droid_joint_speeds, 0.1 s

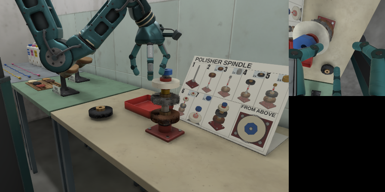R joints -9 9 127 14 -98 164, 432 80 250, 0 0 -100, -85 -52 0, 79, tips 0 -44 152, 43 25 153, -43 25 153. Torso joints 833. Base. Camera 434 -603 389, -3 95 -31, 100 3 -1

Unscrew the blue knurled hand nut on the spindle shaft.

[0.02, 0.12, -0.15, 0.01, 0.03, -0.03, 0.40, 0.000, -0.013, -0.005, 0.000, 0.000, 0.000, 0.000, 0.000, 0.000, 0.000, 0.000, 0.000, 0.00]
